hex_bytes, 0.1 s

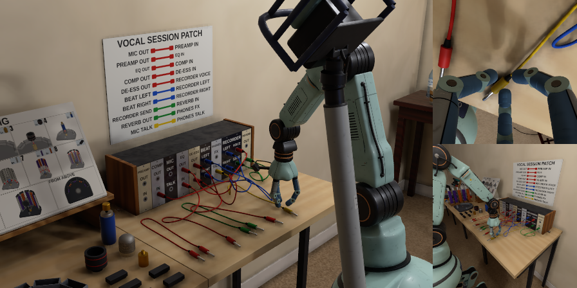R 214 747 1532, 1 100 0, 67 0 74, 22, tips 0 -19 146, 16 10 146, -17 10 146. Base. Camera 782, 0 33 94, 100 0 0

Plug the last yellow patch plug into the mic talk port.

7BD82982F800800800D84800800800800800800800800800800800800
